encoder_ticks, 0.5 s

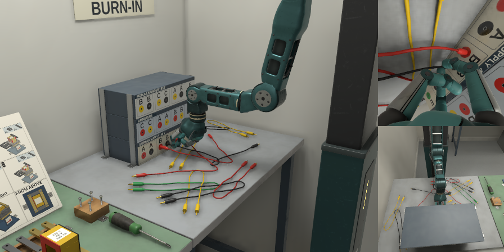R joints -2 4 87 0 -92 1, 497 9 882, 64 0 -77, 77 1 64, 17, tips 0 29 106, 10 6 150, -8 5 149. Torso joints 836. Base. Camera -316 1080 1441, 54 -77 -34, -82 -58 -1
2028,2098,3040,2045,1003,2064,17,0,29,106,10,6,150,-8,5,149,836,0,0,2048

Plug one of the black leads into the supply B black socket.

2030,2143,2985,2046,1014,2063,20,0,30,106,-11,-6,134,12,-7,133,836,0,0,2048
